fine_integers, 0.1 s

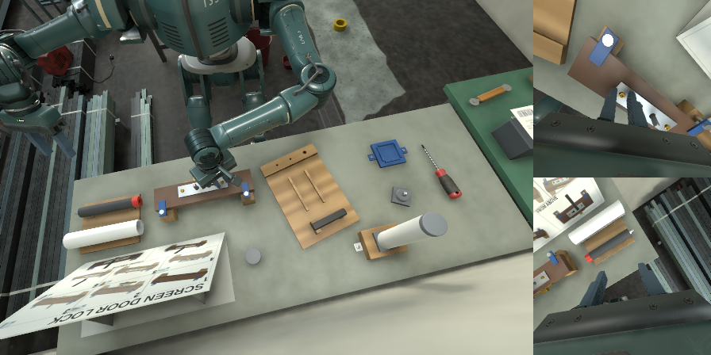R 436 -363 213, 37 -6 -93, -18 -98 0, 56. L 494 36 83, 0 -1 -100, 58 -82 0, 19. Base. Camera 765 180 740, -39 -1 -92, 5 100 -3
43609,-36306,21332,30405,-2698,5934,5582,49383,3560,8256,29884,9514,-60,1853,0,0,0

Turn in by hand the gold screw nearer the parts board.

43614,-36301,21331,30405,-2698,5934,5582,49308,3630,8256,26470,16804,-36,1853,2,3,-1
